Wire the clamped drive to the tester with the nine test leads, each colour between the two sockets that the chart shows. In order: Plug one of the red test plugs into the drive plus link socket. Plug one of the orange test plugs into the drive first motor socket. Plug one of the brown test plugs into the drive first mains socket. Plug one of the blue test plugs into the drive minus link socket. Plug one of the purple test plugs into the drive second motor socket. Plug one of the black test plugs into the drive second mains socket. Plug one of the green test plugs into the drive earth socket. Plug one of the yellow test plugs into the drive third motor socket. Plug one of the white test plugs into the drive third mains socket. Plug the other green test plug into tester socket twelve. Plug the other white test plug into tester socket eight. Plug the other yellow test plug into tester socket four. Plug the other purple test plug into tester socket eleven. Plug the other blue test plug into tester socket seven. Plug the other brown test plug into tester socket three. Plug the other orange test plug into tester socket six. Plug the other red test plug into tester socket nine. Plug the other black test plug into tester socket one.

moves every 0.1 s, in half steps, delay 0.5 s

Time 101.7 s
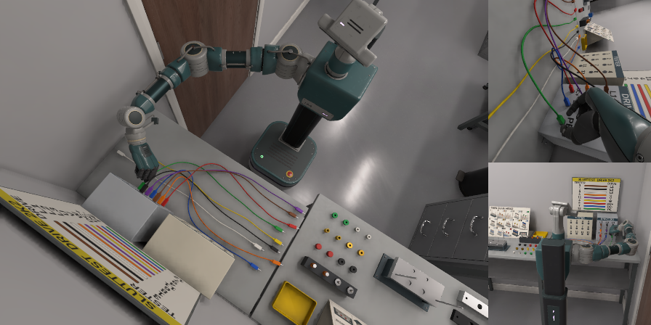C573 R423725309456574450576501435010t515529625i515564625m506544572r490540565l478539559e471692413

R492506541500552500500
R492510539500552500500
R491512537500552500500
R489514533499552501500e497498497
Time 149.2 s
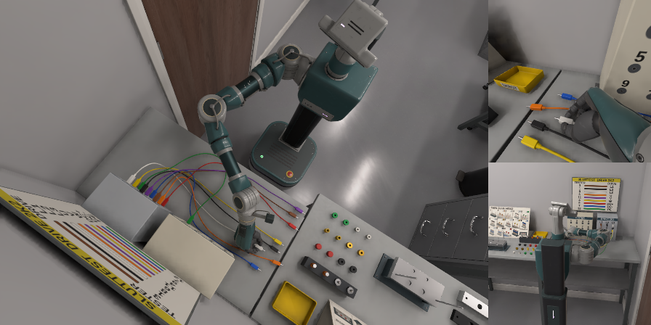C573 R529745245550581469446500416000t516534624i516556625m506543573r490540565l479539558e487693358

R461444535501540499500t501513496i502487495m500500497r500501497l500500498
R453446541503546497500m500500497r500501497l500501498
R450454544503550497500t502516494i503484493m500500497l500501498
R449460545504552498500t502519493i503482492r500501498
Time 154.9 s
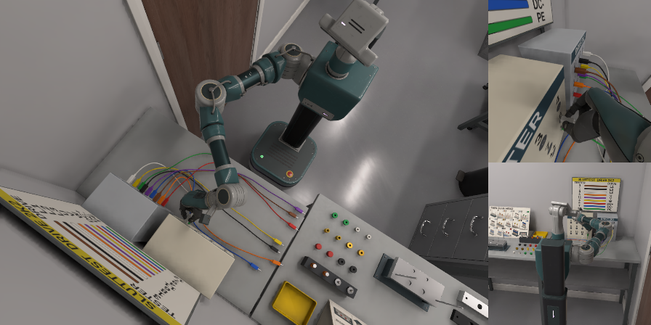C573 R467717270474583451417507555000t515537623i516557625m507545563r490543556l478542551e486677360

Rt503525489i505472486
Rt501509497i502490497
Rt500499500i501500500
Rt500499500i500501500
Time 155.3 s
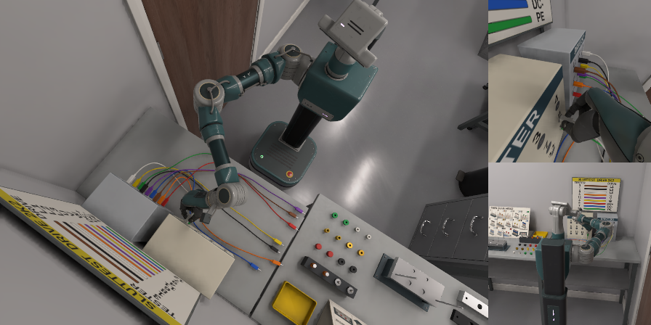C573 R467717270474583450417507555000t517537623i516557625m507545563r490543556l478542551e486677361

Rt500499499i500501499
Rt499499499i499502499
Rt499496500i499504500m500500502r500499501l500499501
Rt498495501i499504500r500499502l500500503
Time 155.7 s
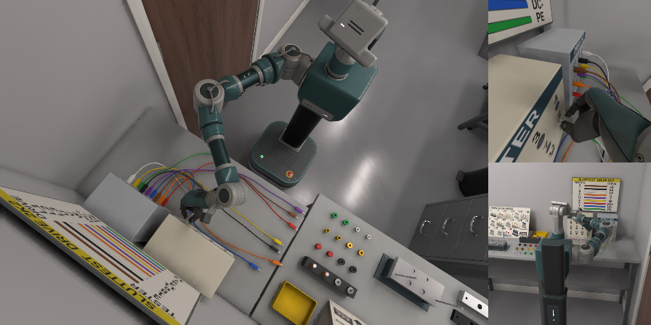C573 R468717270474583450417507555001t517536624i516558626m507545563r490543556l478542551e486677361

Rt498497501m500499507r500498506l500499503
R504492504m500497506r500499504l501498506
R509484508500498500500m500499506r500499507
R522474517500492500500m500500505l500500503
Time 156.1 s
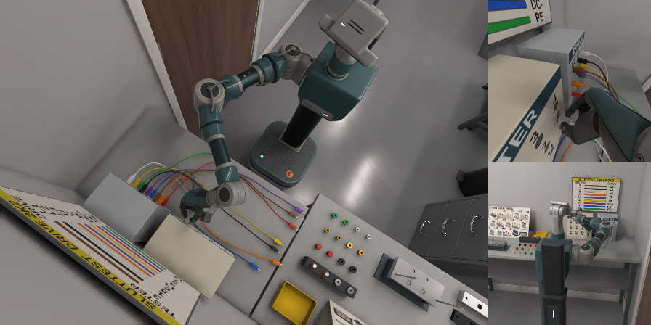C573 R468717271474583450417507555005t517533623i516561625m507545563r490543556l478542551e486677361

R538470523500484500500r500499503l500500502
R559476524499470501500r500500501
R576488520499458501500
R590500508497452503500
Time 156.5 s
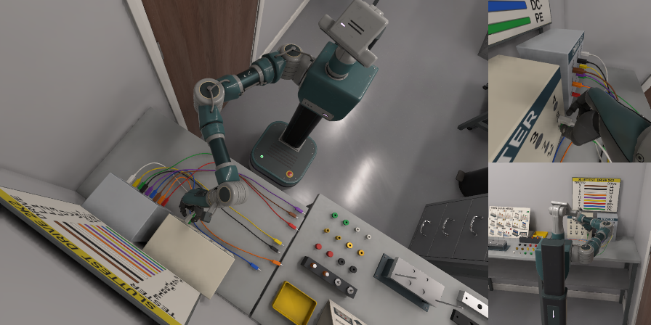C573 R468716271474583450417507555009t515530624i515564625m507543570r490541561l478539556e485677362

R596510495497448503500
R600516482499446501500
R598518478499446501500
R599518476497448503500
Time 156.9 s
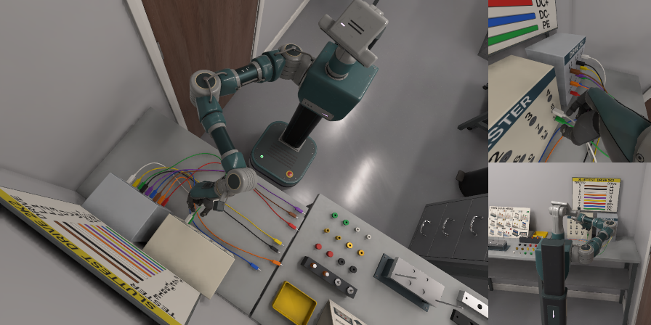C573 R478711275482582446409507540009t515530624i515564625m507543574r490540565l478539559e482674367

R598520475497448503500
R596524474499446501500
R592528472499446501500
R585534471497448503500
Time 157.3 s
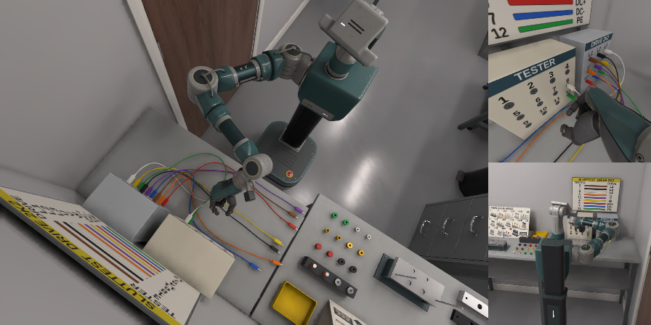C573 R499714273503581442400506503009t515530624i515564625m507543574r490540566l478539559e480675371

R578540470497450503500
R568544469497452500500
R558548471497456500500
R548548473499462501500
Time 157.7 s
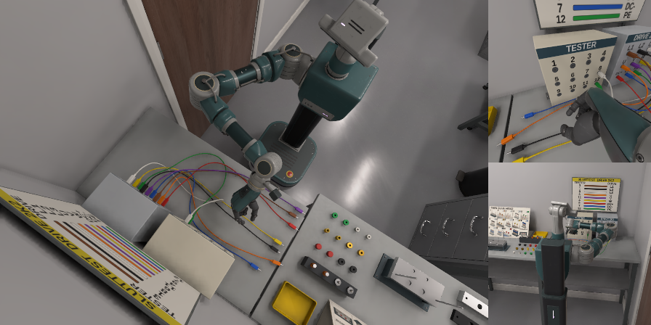C573 R520718267524581446407503464009t515530624i515564625m507543574r490540566l478539559e481678368

R538544475499468501500
R527534482497476500500
R515522489497484500500e504504490
R508510497e503498497
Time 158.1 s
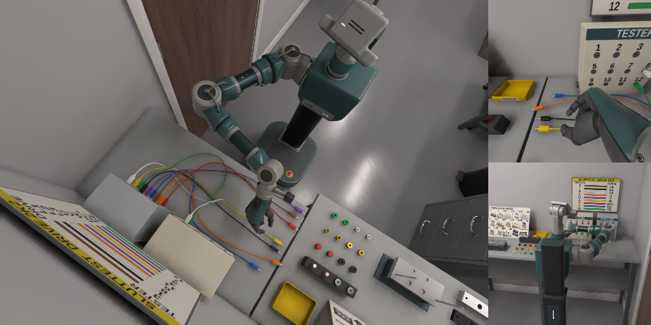C573 R536727261540581457426502433009t515530624i515564625m507543574r490540566l478539559e483683364

Re501498499
hold
R503500500
hold
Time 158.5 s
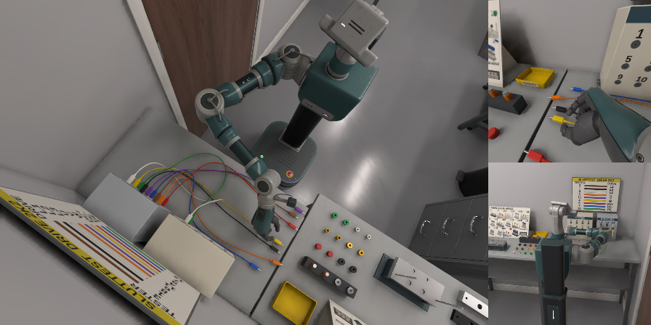C573 R544736257548581466442500419009t515530624i515564625m507543574r490540566l478539559e485688360

hold
R504504496
R508508488501498501500
R513514482
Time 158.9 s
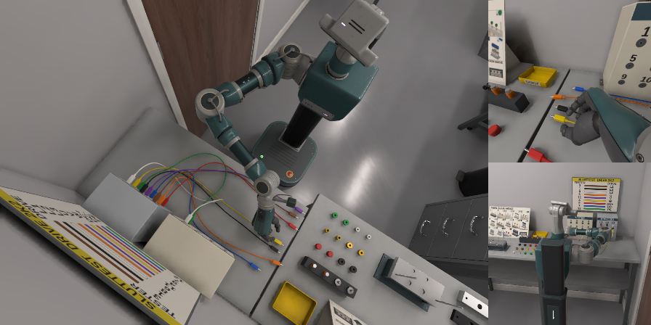C573 R544737256549581466443500418009t515530624i515564625m507543574r490540566l478539559e486688360

R516516476500498500500
R514520478
R510522482
R508522491
R504518498
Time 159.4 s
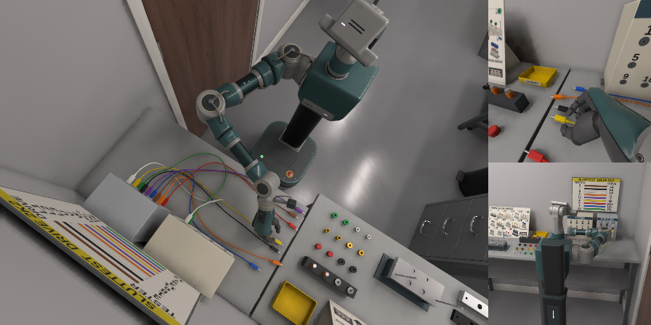C573 R545738255549581467444500417009t515530624i515564625m507543574r490540566l478539559e487688359

R501510501
R501508501
hold
hold
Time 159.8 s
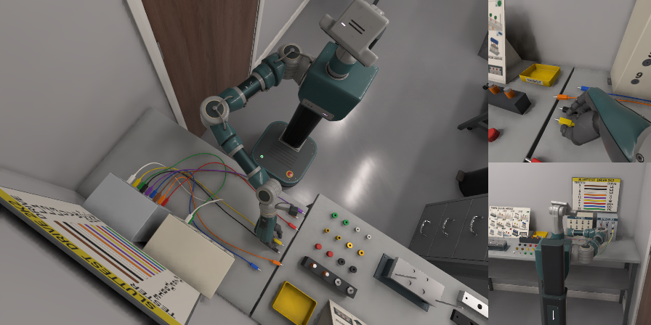C573 R547742250549581468445500417009t515530624i515564625m507543574r490540566l478539559e490691355

hold
R503502500t499504500i500496500
R503500500
Rt499504500i500496500
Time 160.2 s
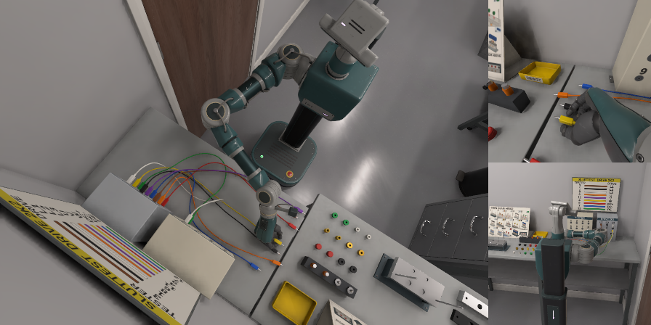C573 R547745250549581467445500417009t516530624i516564625m507543574r490540566l478539559e490693354

Rt499504500i500495500
Rt499504500
Rt499505500
Rt500510497i502490497m500500499
R503500500t501519492i504480492m500500497r500500497l501500497
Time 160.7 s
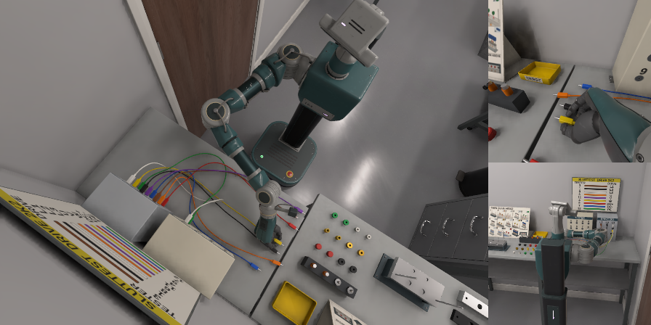C573 R547745250549581468445500417005t516532624i516561625m507543574r490540566l478539559e490693354

R501492501t502527487i505473486
R500482503t501519492i502480491m500500497r500500497
R492462506500508500500t502510496i500488495m500500497r500500497l501501498
R479446511500518500500i502489496m500500497l501501498
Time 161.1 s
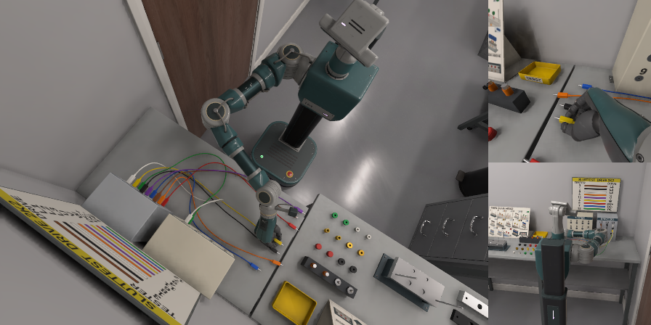C573 R547744250549581468445500417002t516535625i516559626m507543574r490540566l478539559e490692354

R461434519500530500500m500500497r499500497l500500498
R446430524501540499500t502512496m500500497r499500497l500500498
R434430529503546497500t502514496i502488495m500500497l500500498
R430434534504550498500t502516495i503485494m500500497r500501498l500501498
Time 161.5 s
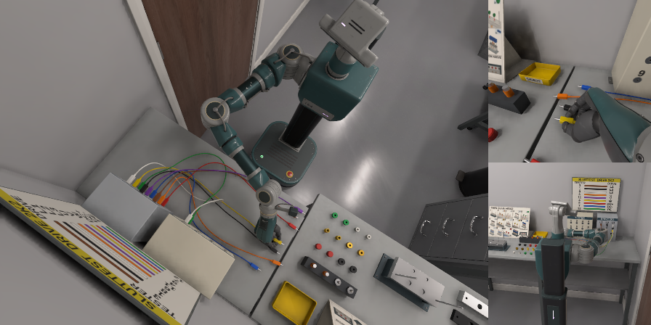C573 R547742250549581467444500417000t514536624i516557625m507543570r491540562l479539556e490692355

R427438537503552500500t502519494i503482493r500501498
R426442538503552500500t503521492i504479491m500501498l500501499
R421448540503554497500t503524490i504477489r500501499l500501499
R419452543503554497500t503526489i505474488
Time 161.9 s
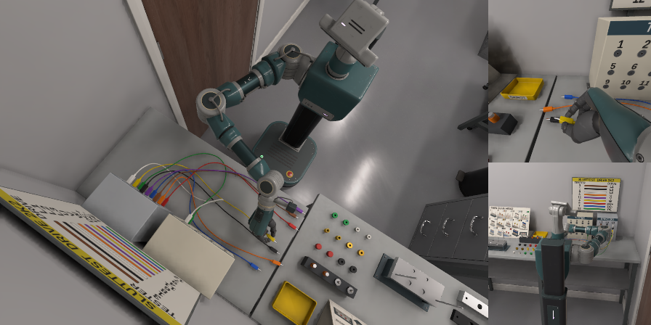C573 R537728254541580457426501433000t516535624i516557625m507544566r490540559l479540553e487685358

R419456545504552498500r500502499
R418458547503552500500t504525489
R416460546503554500500
R416462543503554497500
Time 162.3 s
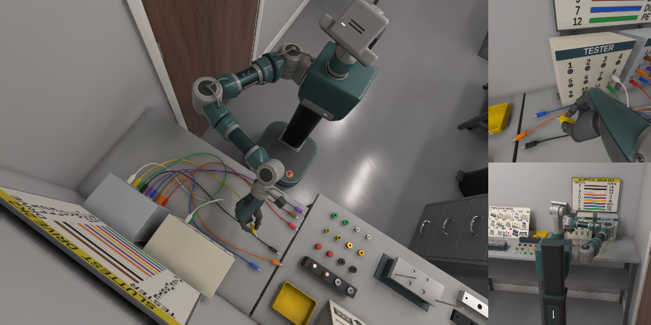C573 R519715262523581446406503466000t516536624i516557625m507544563r490541557l478541552e484678364

R417468536503552497500
R419478527504550498500
R430490512504546498500
R440502498503540500500e517484478
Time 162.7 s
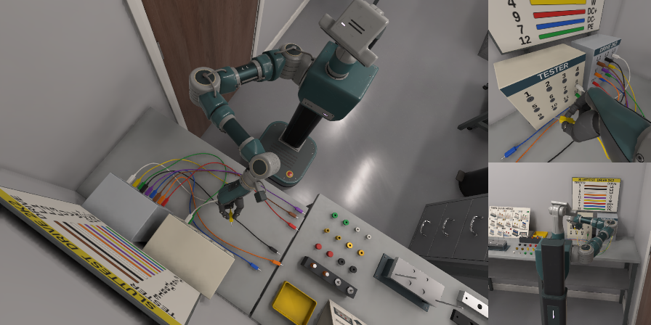C573 R500706271502581442400505504000t516536624i516557625m507545563r490543556l478542551e482672368

R454512485500528500500t503522491i504477489e520480475
R466514481500518500500t503519493i503480492e516492479
R481512485500510500500t503521491i504478490
R492508490t503520492i504480491
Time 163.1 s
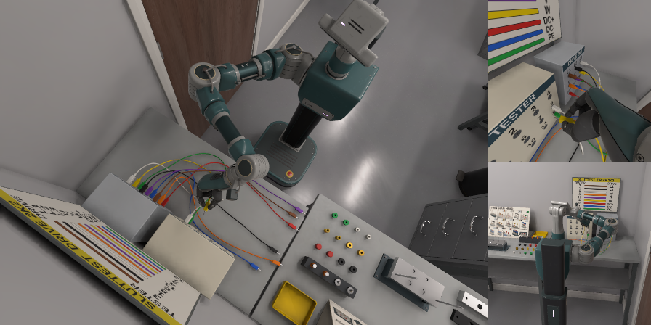C573 R482700279482582446409507541000t516536624i516557625m507545563r490543556l478542551e482669370

Rt501511496i502487495m500501499l500500499
Rt501510497i501488496
R503498500i500488495
hold
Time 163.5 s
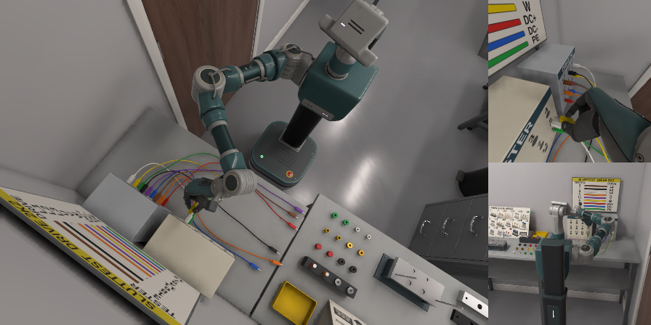C573 R472702276473583451418507557000t516536624i516558625m507545563r490543556l478542551e486666365

hold
Rt502513496i502489496l500500501
hold
hold
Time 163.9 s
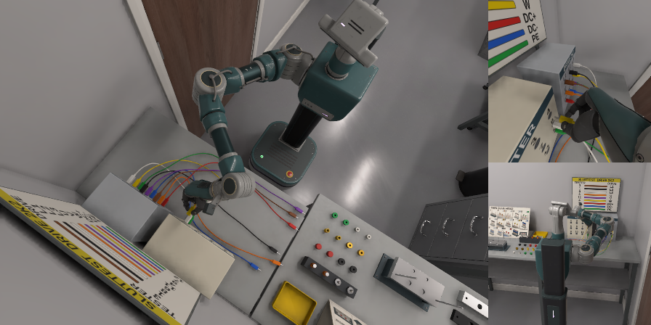C573 R471703275473583451419507558002t516535624i516558625m507545562r490543556l478542550e486667364

hold
R500500500
R498500496
R497500492
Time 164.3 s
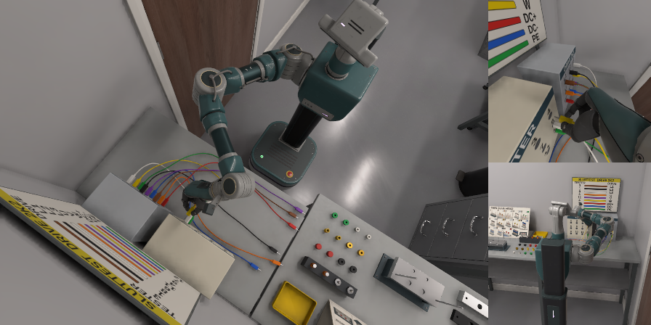C573 R471703275473583451419507558002t517535624i517557625m507546562r490543556l478542551e486667364

R495500490
R494500489
R495498490
R498498493
R500498494t502514495i501488495m500500501l501500500
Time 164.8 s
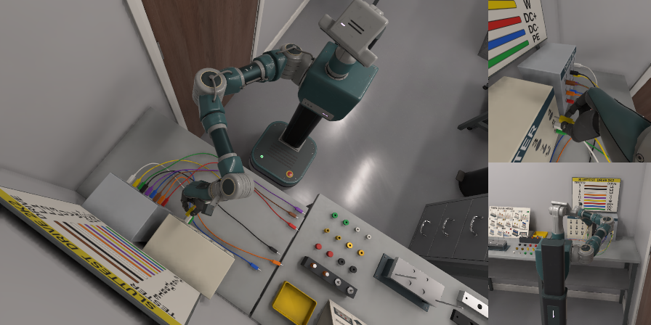C573 R470703274473583451419507558002t517535624i517557625m507546562r490543556l478542551e486667363

Rt503516494i502485494
Rt504519493i503482493
Rt504521492i504479492
Rt504523490i504477489
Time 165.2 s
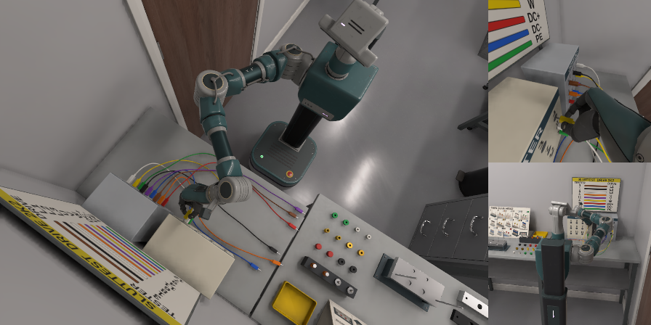C573 R469703272473583451419507558001t516535624i517557625m507546562r490543556l478542551e487667362

Rt505530486i506471485
R500500497t506536481i508465479
R500500494t506537479i507464478
R498500493t506538479i508464478
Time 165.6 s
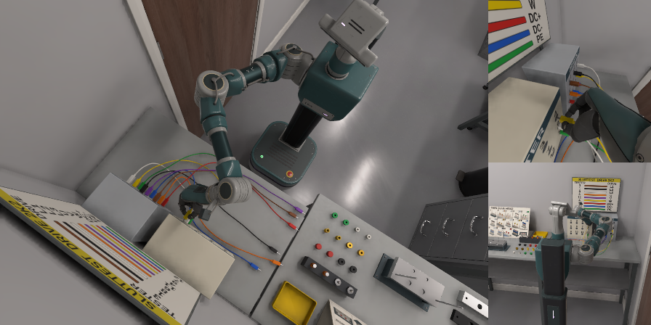C573 R469703272473583451419507558001t516536624i516558625m507545563r490543556l478542551e488667361

R498500490
R497500489
R495502485
R495502485
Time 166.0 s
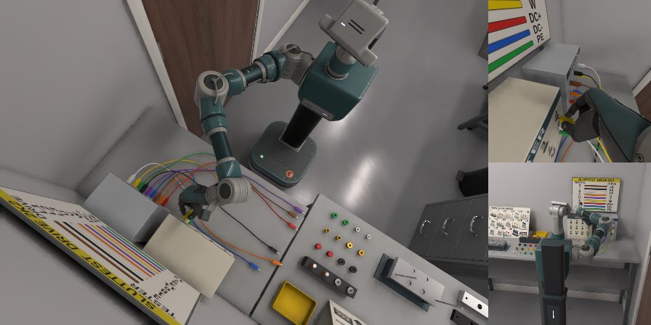C573 R468703271473583451419507558000t516536624i516557625m507545563r490543556l478542551e488667361

R495502485
R495502488
hold
Rt509536480
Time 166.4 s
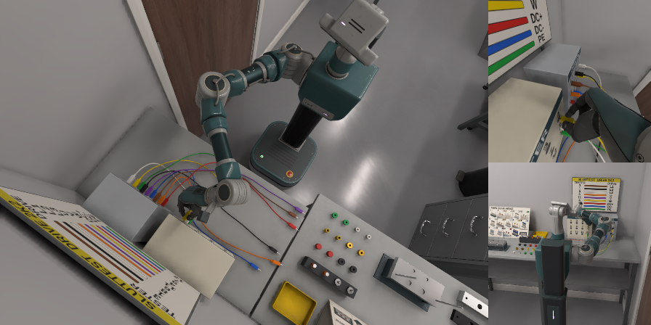C573 R468703270473583451419507558000t515537623i516557625m507545563r490543556l478542551e489667360

Rt507536480
R497502495
R500502500
R503502505
